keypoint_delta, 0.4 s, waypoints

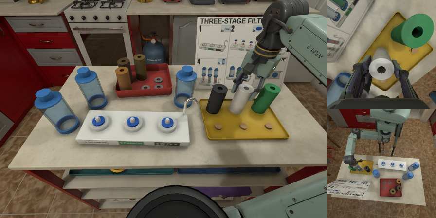R 299 370 420, 0 100 0, 64 0 -77, 52. Base. Head 13 48. Camera 473, 0 74 67, 100 0 0

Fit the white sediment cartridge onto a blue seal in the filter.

R471383494506499492493499508 E499500
